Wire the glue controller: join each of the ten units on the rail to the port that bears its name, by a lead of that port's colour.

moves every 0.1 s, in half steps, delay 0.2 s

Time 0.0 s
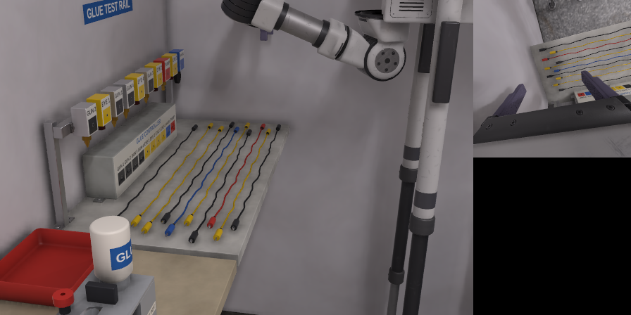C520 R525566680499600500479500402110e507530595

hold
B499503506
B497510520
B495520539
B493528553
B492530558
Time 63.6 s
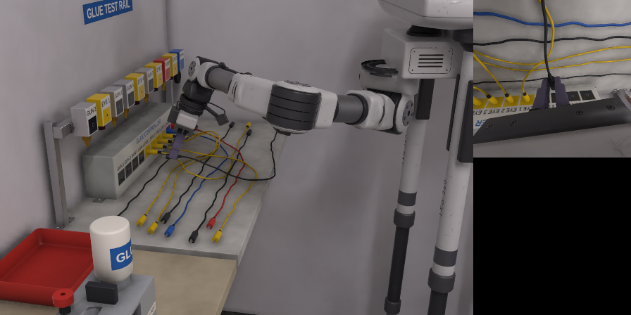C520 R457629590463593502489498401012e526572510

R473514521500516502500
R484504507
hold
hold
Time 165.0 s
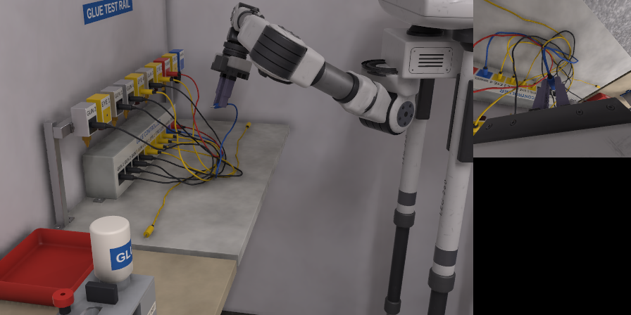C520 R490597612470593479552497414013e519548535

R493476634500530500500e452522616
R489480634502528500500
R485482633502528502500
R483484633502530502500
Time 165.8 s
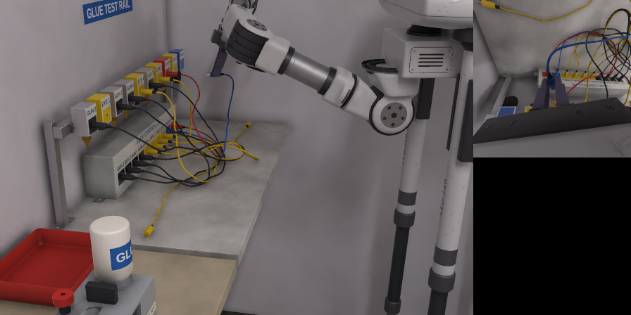C520 R484589666464593493513497401013e509551581

R454498604502538502500e514518583
R454500574502534502500
R458502546502530502500
R467502520502518502500
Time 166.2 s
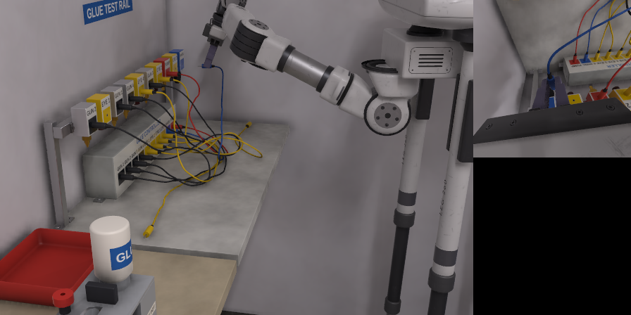C520 R476589688463593503484497401013e512555599

R482502507
R492500502
hold
hold
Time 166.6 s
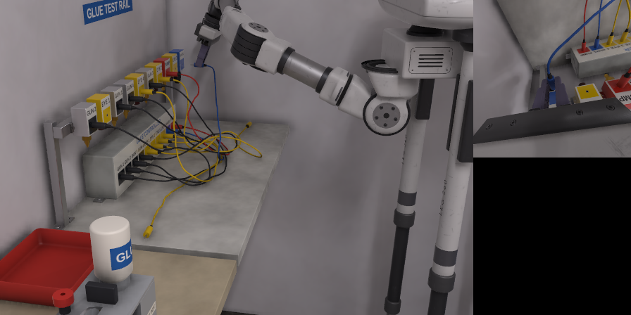C520 R472589690463593506479498402013e512556600

hold
R486498503500500498500
R474498507500502496500
R470500508
R474500507
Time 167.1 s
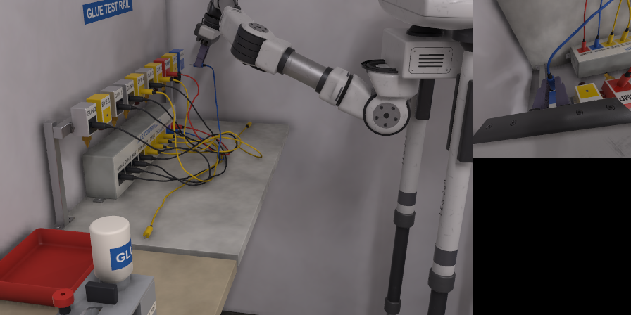C520 R470588690464593506479498402013e512557602

R476498507500500502500
R474498507500498504500
R472500507502500506500
R472500507502500506500
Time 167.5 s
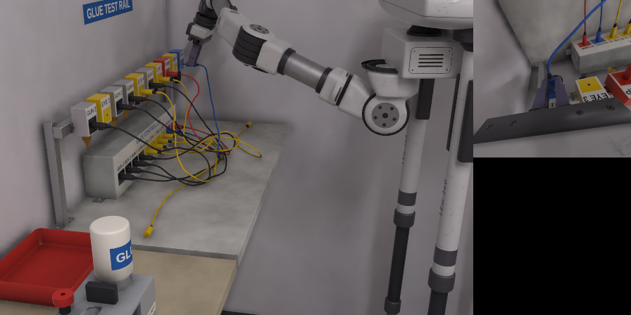C520 R464588691464593506478498402013e513558606

R476498505
R486498503
R494500502502500502500
R500500500502500500500
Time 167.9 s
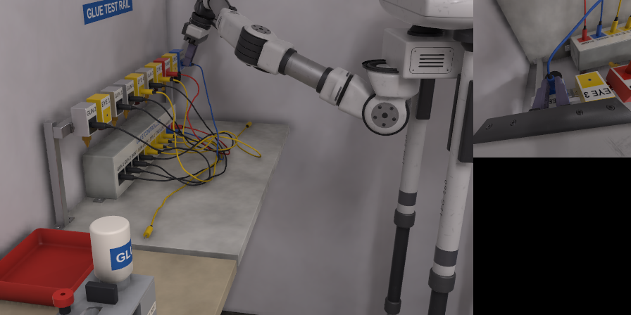C520 R463588692464593505478497402013e514559608

R502500500
hold
hold
R500500500500500498510
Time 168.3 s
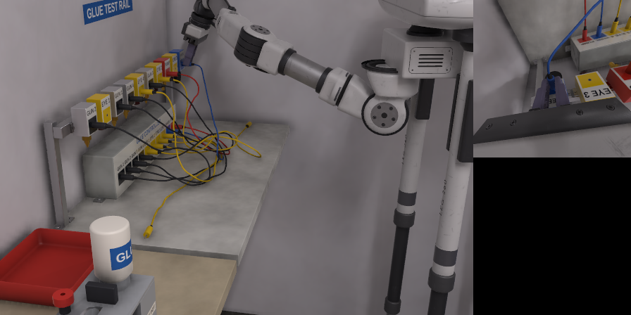C520 R463588692464593506478498402013e514559607

R500500500500500498508
R502500500500500500500
hold
R502498498
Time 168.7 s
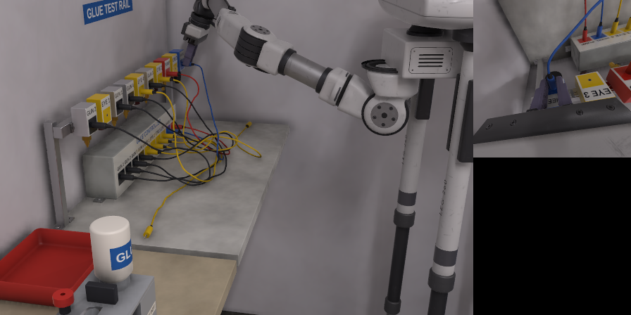C520 R463588692465594506478498402023e514559607

R510482497e504484494
R524468495500502500500e507474490
R534468502500516500500
R542482508500530500500
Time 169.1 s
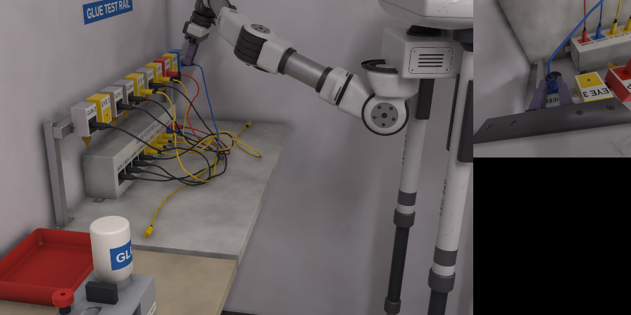C520 R465585691465593506478498402021e514556606

R554492511502544502500
R572498506502554502500
R584506496500560500500e477506441
R589516491500560500500e477510441
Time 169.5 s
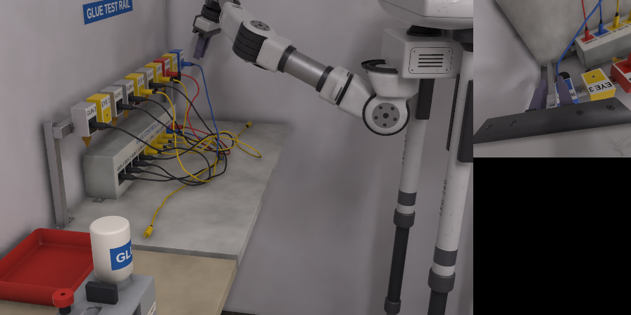C520 R478583693468593518447498415021e512555599

R587532487500560500500e477518443
R585544484502562500500
R577562484502562500500
R569576486500562500500
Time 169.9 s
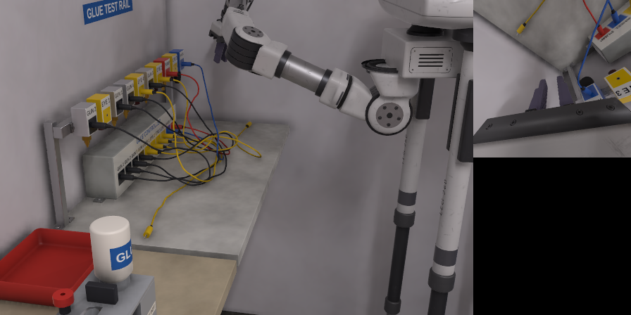C520 R495590691478593530417498444021e507559588

R557592489500560500500e476568465
R548602495500560500500e479572473
R538612500502560500500e483578483
R530616508502560500500e487586489
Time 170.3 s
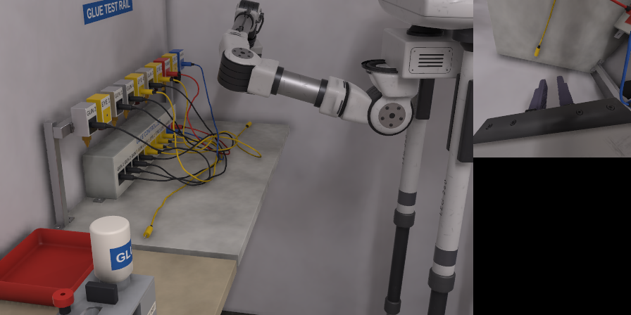C520 R507609689492593536401498484021e502572580

R521608515502556500500e492580502
R515592521500550502500e497566514
R511564525500540502500e501544524
R509542524500530500500e503526524
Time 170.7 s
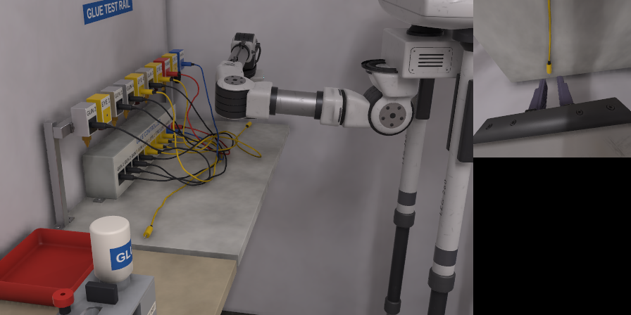C520 R510628691505593537402498518021e500587580

R505518520502516500500e503512520
R503504512500506500500
R502498506
R500498502500500500500
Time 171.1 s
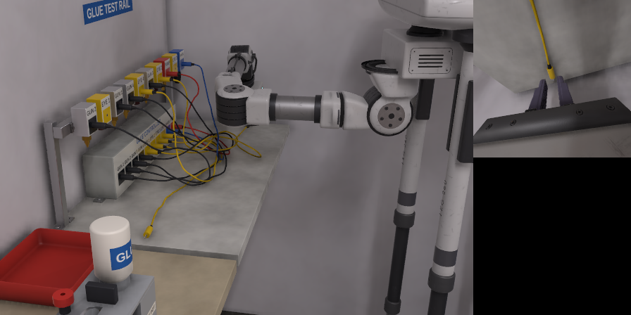C520 R512633695510593536405498531021e501591585

hold
hold
hold
R500516500
